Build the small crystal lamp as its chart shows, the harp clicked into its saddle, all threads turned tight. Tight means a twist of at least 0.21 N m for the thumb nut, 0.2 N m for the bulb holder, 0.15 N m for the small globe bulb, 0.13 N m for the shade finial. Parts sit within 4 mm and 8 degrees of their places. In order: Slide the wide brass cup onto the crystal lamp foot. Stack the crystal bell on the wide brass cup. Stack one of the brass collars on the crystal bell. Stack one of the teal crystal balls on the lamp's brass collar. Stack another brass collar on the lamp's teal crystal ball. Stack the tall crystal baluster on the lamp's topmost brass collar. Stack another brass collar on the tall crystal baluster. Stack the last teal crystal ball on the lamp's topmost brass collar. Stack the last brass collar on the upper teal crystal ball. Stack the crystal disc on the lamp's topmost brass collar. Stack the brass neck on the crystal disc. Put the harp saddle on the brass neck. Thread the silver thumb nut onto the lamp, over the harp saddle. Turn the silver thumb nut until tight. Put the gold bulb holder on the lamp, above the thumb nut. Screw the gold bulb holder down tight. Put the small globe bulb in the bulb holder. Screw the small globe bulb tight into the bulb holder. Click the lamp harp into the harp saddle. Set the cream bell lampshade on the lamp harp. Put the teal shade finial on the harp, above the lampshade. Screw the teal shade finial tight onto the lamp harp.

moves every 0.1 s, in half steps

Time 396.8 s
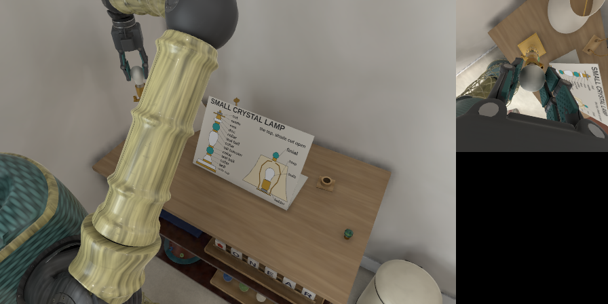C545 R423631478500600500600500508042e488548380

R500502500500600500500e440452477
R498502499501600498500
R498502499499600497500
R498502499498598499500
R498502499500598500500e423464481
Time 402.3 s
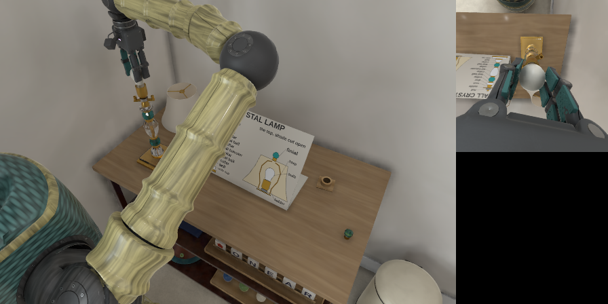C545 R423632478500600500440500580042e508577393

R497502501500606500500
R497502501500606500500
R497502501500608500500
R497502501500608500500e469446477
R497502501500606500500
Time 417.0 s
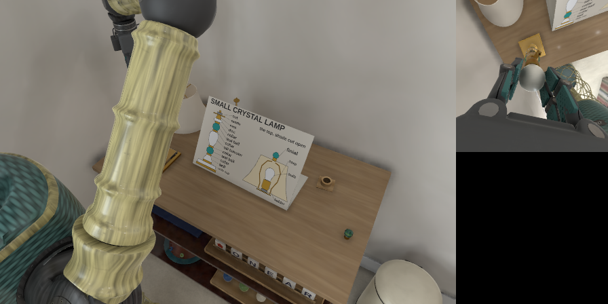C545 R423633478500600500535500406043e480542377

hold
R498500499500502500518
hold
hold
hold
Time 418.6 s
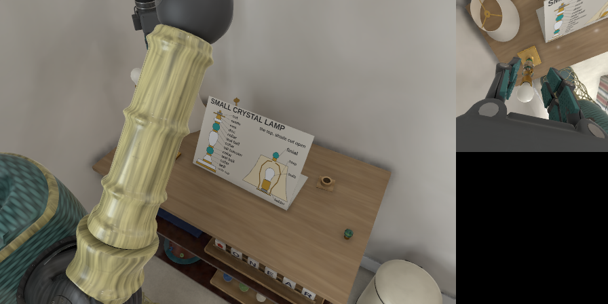C545 R443622485499600500530500405050e486543375

R587544541501504498496
R577556544501504498500
R570564545501504498497
R564570547500504500500
R564570547500504500500
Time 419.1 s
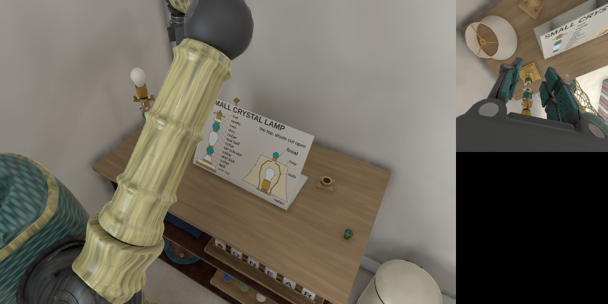C545 R463639497499600499526499403043e494555383

R564570547501504498500
R565570545501504498500
R564572547503504499500
R564572547503506499497
R563572544501508498500
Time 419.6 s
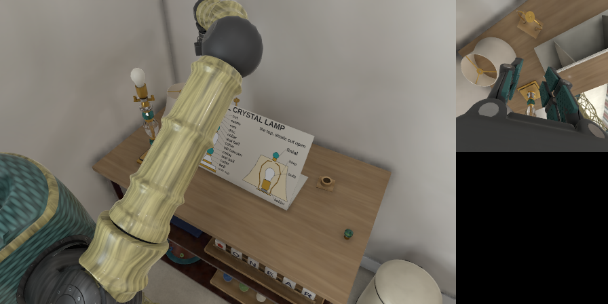C545 R482658509499600499521499402040e500570394

R563572544501510498500
R564574542501514498500
R562574541503516499500
R558570537503516499500
R551562534501516498500
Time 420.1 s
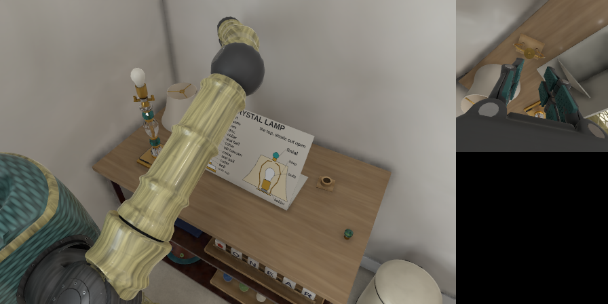C545 R499678520500600499508499400040e502588403

R537546525501514498500
R523530517503510499500
R512514508
hold
R499500502500500500500
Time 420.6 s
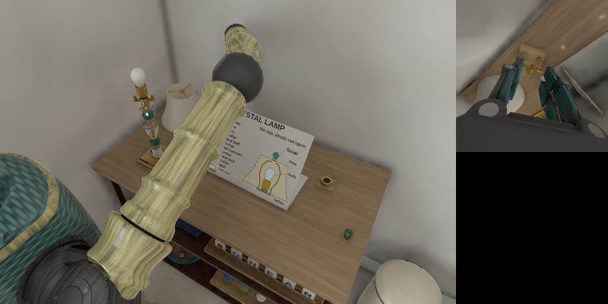C545 R504684523500600500502500400040e502595407

hold
hold
R498520499
R498540499500502500500
R499546502
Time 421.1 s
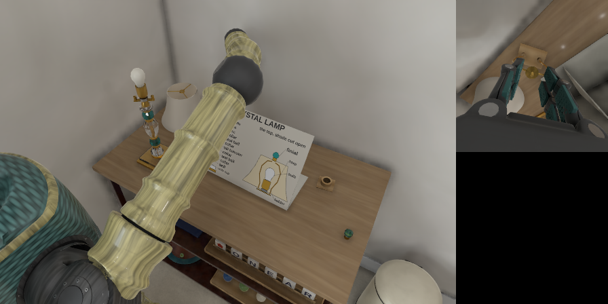C545 R504688523500600499501499400040e503597408

R499536502500502500500
R498520499
R498508499
hold
hold
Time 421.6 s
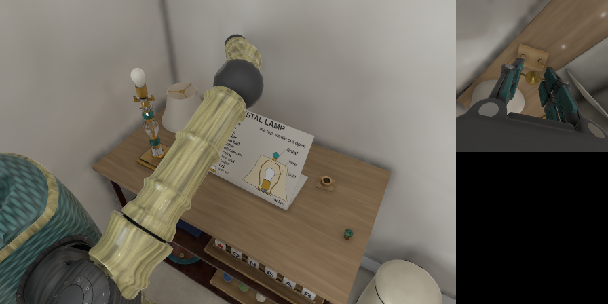C545 R504693523500600499501499400040e503600409

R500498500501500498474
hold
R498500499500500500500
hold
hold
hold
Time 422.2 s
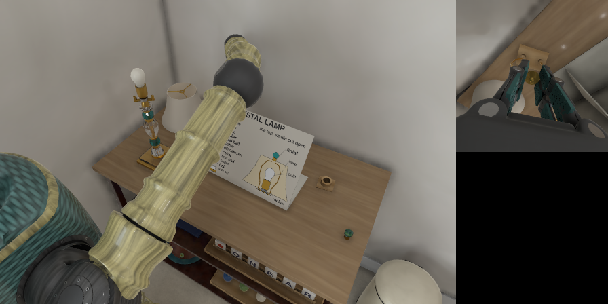C545 R503693523500600500501500400022e503600409

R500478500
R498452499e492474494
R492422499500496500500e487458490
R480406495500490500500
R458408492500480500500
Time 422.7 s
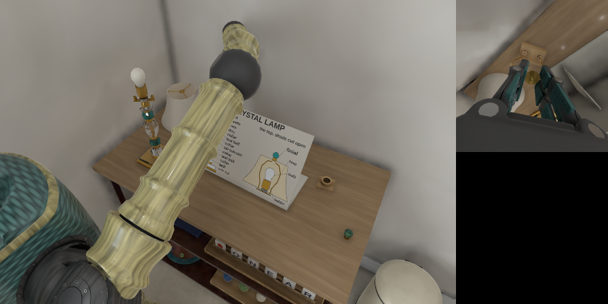C545 R502678523500600500504500400024e501592406

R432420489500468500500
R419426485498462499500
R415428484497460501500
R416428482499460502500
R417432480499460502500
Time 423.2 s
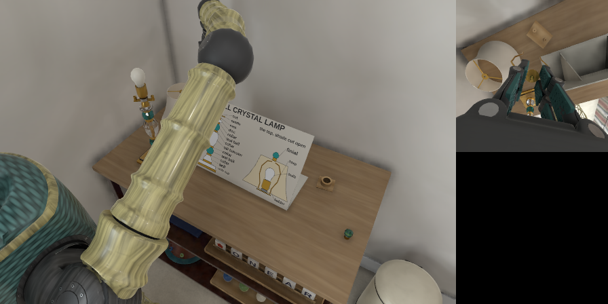C545 R483660520501600499534499406023e496578402

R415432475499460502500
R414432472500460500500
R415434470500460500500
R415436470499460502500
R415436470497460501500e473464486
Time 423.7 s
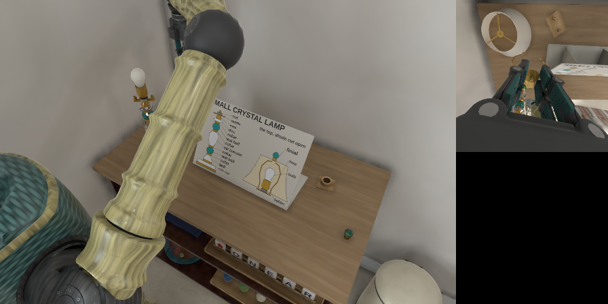C545 R457640512501600500570500428023e491567397

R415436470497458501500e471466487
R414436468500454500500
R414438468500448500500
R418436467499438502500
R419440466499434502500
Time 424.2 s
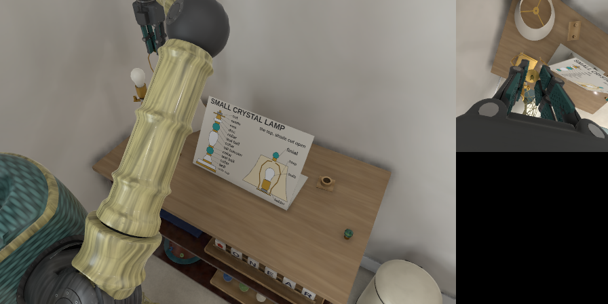C545 R434622504501600500595499469023e484560394

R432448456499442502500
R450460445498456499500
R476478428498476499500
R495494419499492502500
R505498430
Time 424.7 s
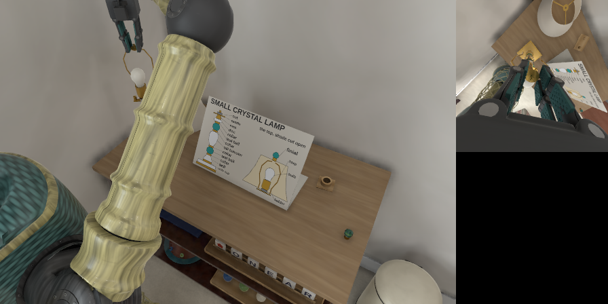C545 R422614487501600501600499503023e488553386

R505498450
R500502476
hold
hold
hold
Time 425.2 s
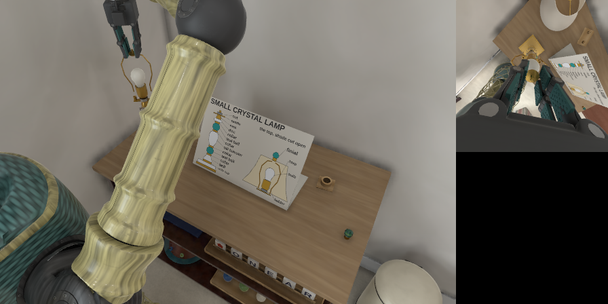C545 R423613480500600500600500503023e491552382

hold
hold
R501500492496498500500
R505502485491498500500
R504510486491498500500
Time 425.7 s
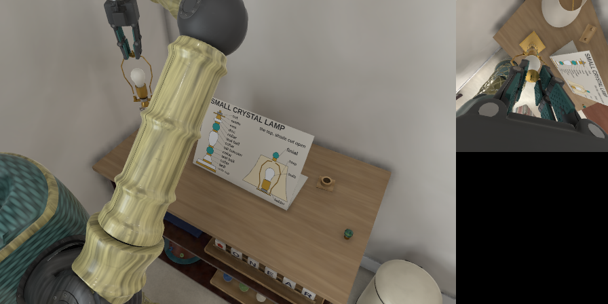C545 R424614478500600496600500504023e492552382

R501518494
R498518499
R498514499
R500508500
hold
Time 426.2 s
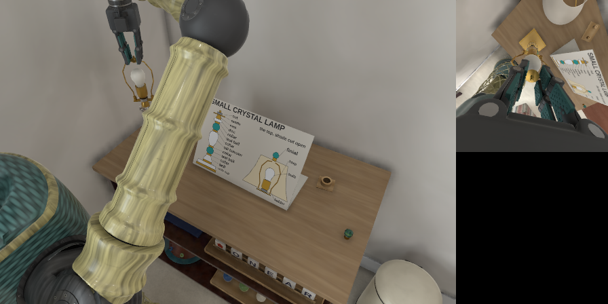C545 R424618478500600495600500504023e493553383

hold
hold
R498506499
R498514499
R498518499
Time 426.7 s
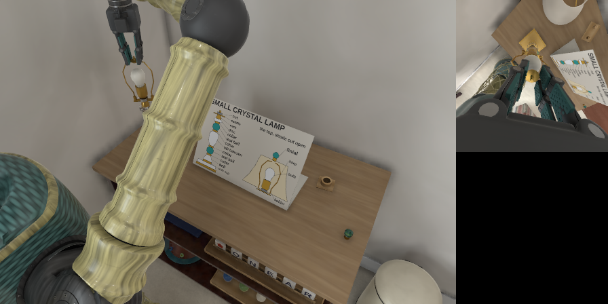C545 R424618478500600495600500504023e493553383

R498522499
R501524498
hold
hold
R500512500
R500504500498500499518
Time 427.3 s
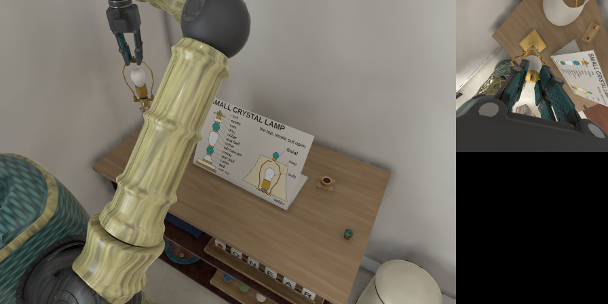C545 R423618478500600495600500504022e493554383

R500502500
hold
R500498500
hold
hold
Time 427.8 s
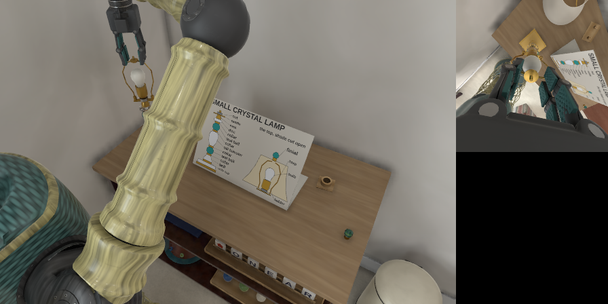C545 R424618478500600495600500504041e493554383

hold
R500478500
R499454502
R502442510500494500503
R505448524500484500506
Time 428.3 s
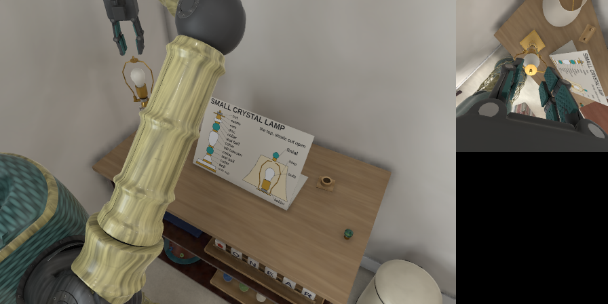C545 R424610479500600495600500506041e491552383

R511474553500468500500
R517502578500452500511
R522532591502440501500
R524552592503434499511
R523570581503432499500
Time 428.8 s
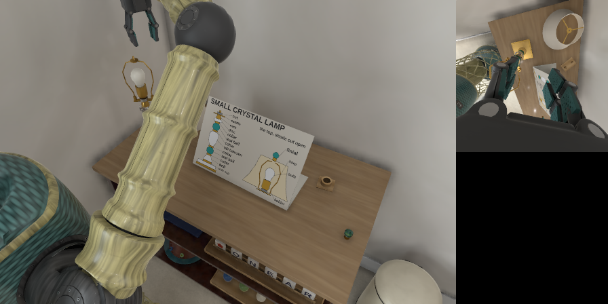C545 R429614501502600496584501555056e487564397

R519584570502432501504
R518594563504432502500
R519596559504432502503
R517596558504434502500
R516596558502436501500
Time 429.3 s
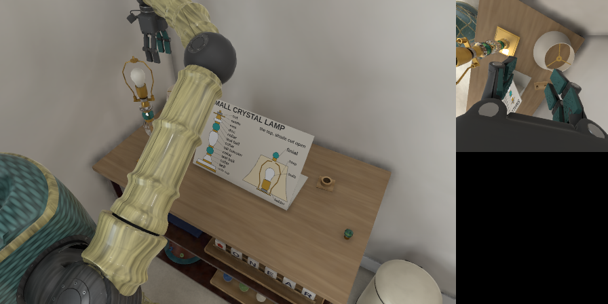C545 R435639518501600498535501594064e488585410

R516596558503438499500
R516598556503442499500
R517598554502448501500
R519598555502452501500
R517598554502454501500
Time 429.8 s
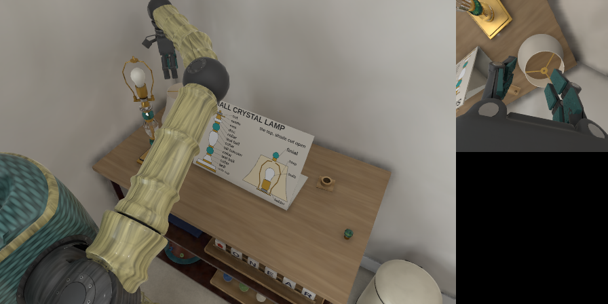C545 R440665533501600499485501599064e483605420

R516598551502458501500
R515592549502464501500
R515584544502468501500
R511566534503474499500
R508544521503482499500
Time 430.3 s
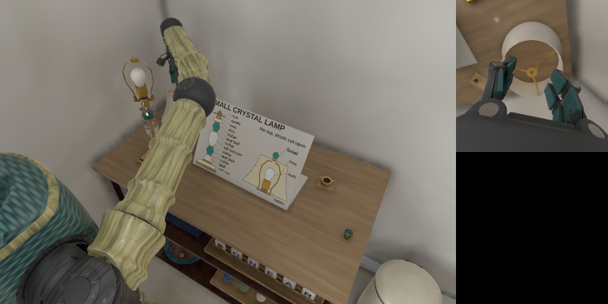C545 R443686544500600499456501590064e474623428

R504520511
R501506503
hold
hold
R501514498500498500500
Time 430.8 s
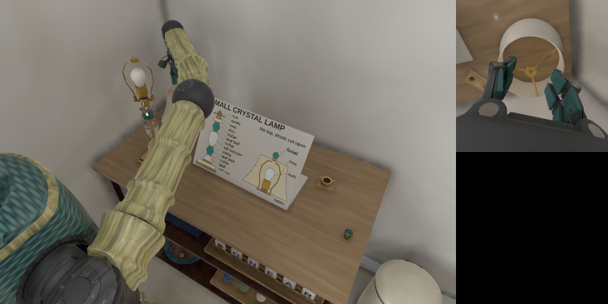C545 R444688545500600500454500589064e473625428

R503528497500496500500
R503540497500496500500
R501542498
R500536500
R500526500
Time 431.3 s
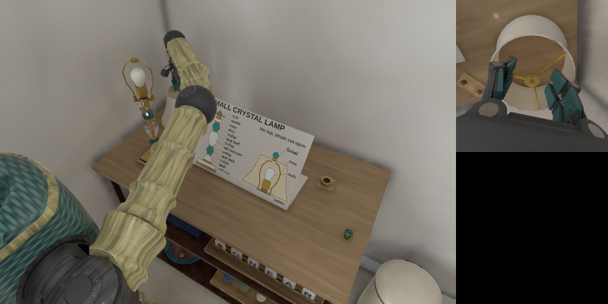C545 R444698544500600500452500588064e474630428

R501514498
R501506498501500498531
R500502500
hold
hold
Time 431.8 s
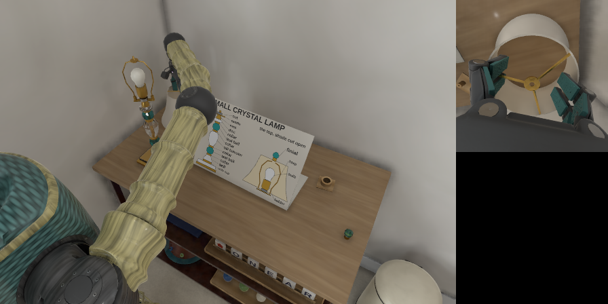C545 R444700544501600500452500588091e474631428

hold
hold
hold
R500476500
R501452498
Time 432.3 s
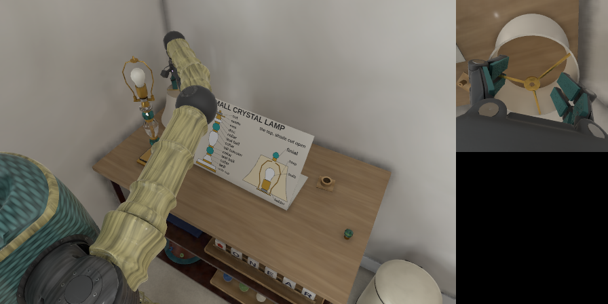C545 R444696544501600500452500588091e474630428

R503424493e505452494
R507408485
R512398479
R513396475
R514394473
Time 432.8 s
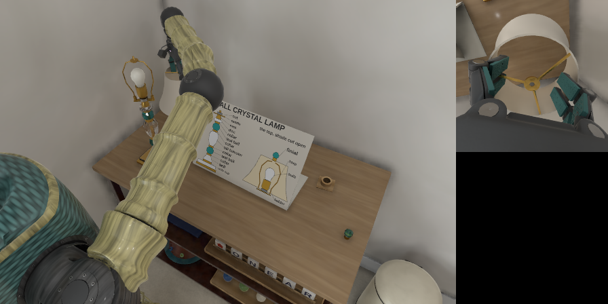C545 R447674540501600500453500588091e479615424

R512392473
R512394473
R514394473
R514396473
R514396473
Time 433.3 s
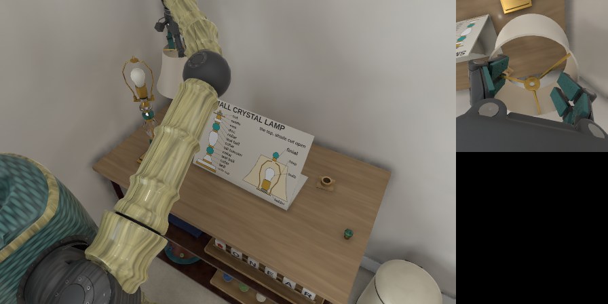C545 R451642532501600500453500588091e484599418

R513394471
R513394471
R514398469499498502500
R517398466
R520400461
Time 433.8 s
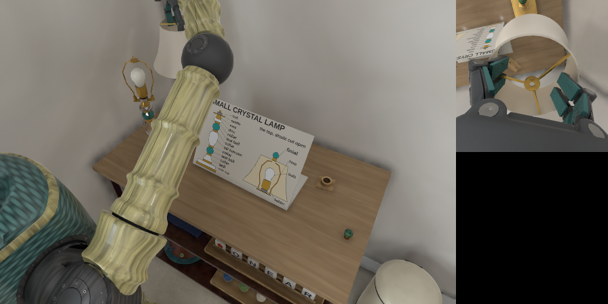C545 R455614523500600500452500588091e486586411

R520402456498498499500
R520406452
R521408448500498500500
R521410444500498500500e518444455
R519412438500496500500e511430446
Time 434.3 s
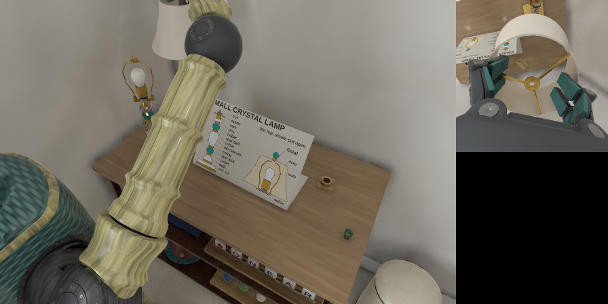C545 R460591511500600500450500587091e490572401

R501416435e503424440
R484422429498498499500e499428438
R460440429498498499500e502444448
R436460434500498500500e502458457
R416480442
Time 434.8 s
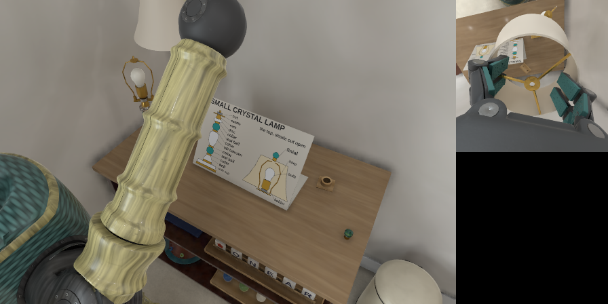C545 R453573492501600500448500585091e491555386

R407494449497498501500
R401502453497498501500
R403508458
R415520464
R436534471
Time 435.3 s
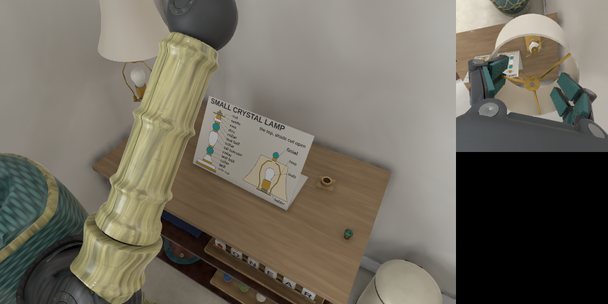C545 R428574480501600500447501585091e488550382

R464562484
R486588496
R497602501e533526509
R499604502e532526508
R498598499e529528509
